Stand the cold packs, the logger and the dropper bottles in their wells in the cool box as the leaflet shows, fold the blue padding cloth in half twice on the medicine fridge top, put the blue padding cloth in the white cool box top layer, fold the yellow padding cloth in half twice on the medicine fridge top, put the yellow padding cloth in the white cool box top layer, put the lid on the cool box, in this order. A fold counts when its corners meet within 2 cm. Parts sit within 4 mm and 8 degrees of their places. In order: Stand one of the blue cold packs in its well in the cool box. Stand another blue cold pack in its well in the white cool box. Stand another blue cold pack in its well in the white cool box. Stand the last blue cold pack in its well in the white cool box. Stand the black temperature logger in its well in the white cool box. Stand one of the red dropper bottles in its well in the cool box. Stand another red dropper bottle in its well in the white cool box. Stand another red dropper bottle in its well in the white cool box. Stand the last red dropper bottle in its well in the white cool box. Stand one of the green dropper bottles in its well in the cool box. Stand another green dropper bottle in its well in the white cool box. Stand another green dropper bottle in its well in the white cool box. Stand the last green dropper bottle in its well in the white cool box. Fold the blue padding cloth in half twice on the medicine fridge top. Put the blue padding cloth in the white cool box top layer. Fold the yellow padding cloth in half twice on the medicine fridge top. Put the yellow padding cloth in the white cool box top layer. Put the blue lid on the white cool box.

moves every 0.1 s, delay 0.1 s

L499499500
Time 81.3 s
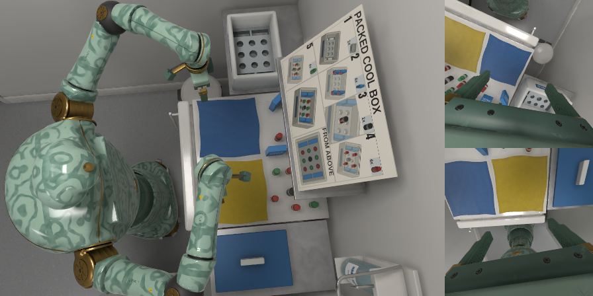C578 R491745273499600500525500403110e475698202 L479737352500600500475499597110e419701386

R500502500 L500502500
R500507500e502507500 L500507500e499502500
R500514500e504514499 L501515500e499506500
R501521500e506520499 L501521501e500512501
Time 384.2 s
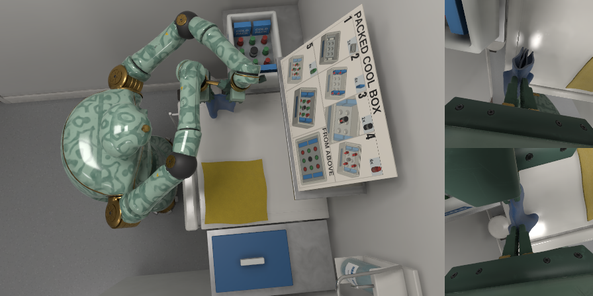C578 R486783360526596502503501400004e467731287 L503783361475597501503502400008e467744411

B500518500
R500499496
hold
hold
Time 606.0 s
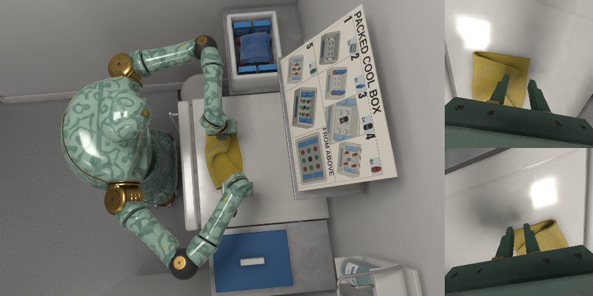C578 R511810271501600501400501498020e468751211 L504805327525597500597475502038e481762397

hold
R499499504499497500509 L499499505500501502491
R498499509499493500500 L498499509500503504500
R498499515500489500500 L497499514500505507500
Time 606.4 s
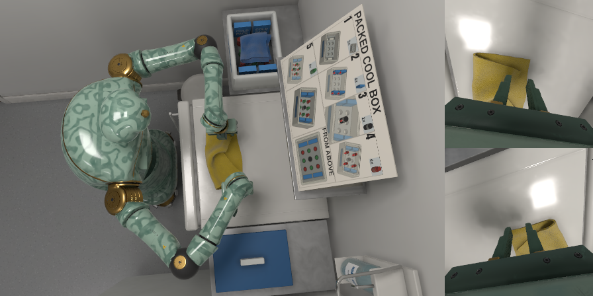C578 R510810272500600500400500495029e469751212 L504805328522597500597478501029e481762397

R497499517500486500500 L496499517501507508500
R497499518500484500500 L497499517501507508500
R497499519500484500500 L497499515500505507500
R497500520500484501500 L498499511500504505500
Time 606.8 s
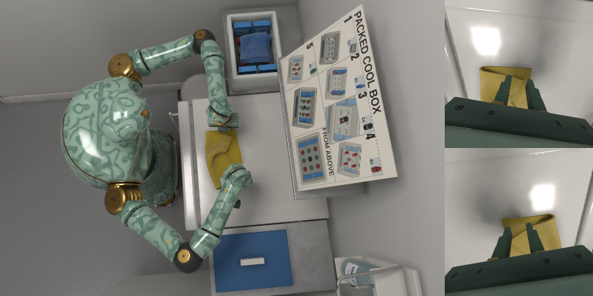C578 R509809279500600500403500474029e472750216 L502805334512599499599488492029e480762403

R496501520500484501500 L499500507501503503500
R496504521500484500500 L499500504501501502500
R497507521500485499500
R497510516500489500500 L499499500
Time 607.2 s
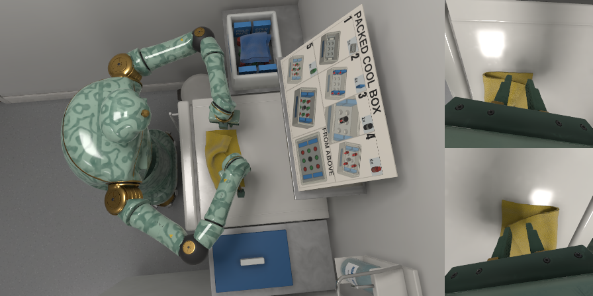C578 R508811287500600499412500452029e475749222 L502805337507600499599493489029e479762405

R498513509500494500500
R499512503
R499509501
hold
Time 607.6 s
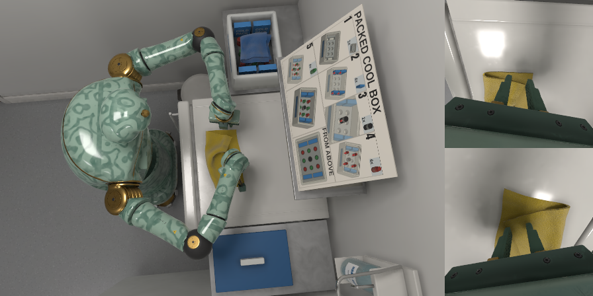C578 R508816291500600499416500446029e478751225 L502805337507600499599493489029e479762405

hold
hold
R500500500
R500501500
R499502500
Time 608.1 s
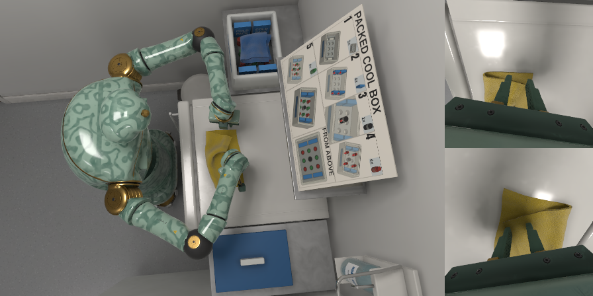C578 R508817291500600499416500446029e478752225 L502805337507600499599493489029e479762405

R499502500
R499502500
R500502500
R499502500
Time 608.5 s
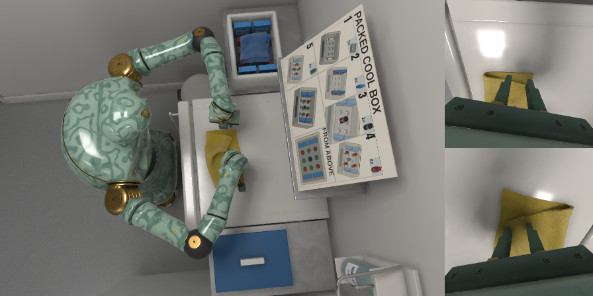C578 R507818291500600499416500446029e479753225 L502805337507600499599493489029e479762405

R499502500
hold
R500502500
R500502500500500500493
hold
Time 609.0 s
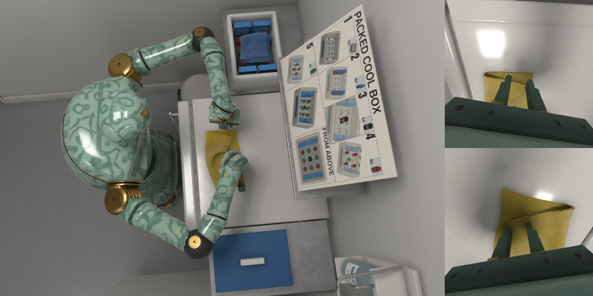C578 R507818291500600499416500446029e479753225 L502805337507600499599493489029e479762405

hold
hold
R499501500500500500495
hold
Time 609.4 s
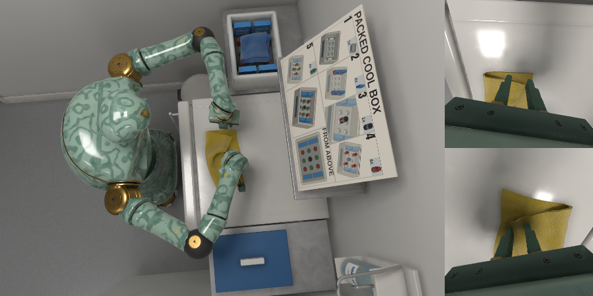C578 R507818291500600499416500446023e479753225 L502805337507600499599493489029e479762405

R500502500
hold
R499502500500500500494
hold
R500502500
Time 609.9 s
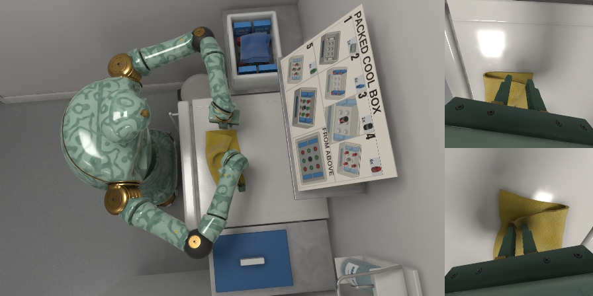C578 R507818291500600499416500446014e479753225 L502805337507600499599493489029e479762405

hold
R500501500500500500493
R500502500500500500493
hold
R500502500
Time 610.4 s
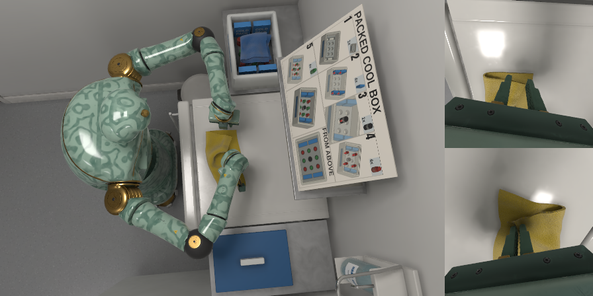C578 R507818291500600499416500446006e479753225 L502805337507600499599493489029e479762405

hold
R500502500500500500490
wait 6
R498497499500501500500
R497493497500502500500
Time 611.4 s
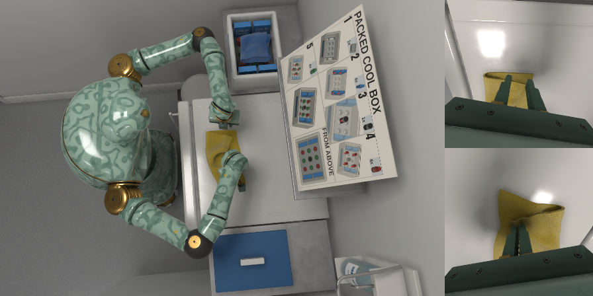C578 R507818291500600500416500446004e479753225 L502805337507600499599493489029e479762405

R495489494500504499500
R494487491500506499500
R494489488501510499500
R496492485501514499500
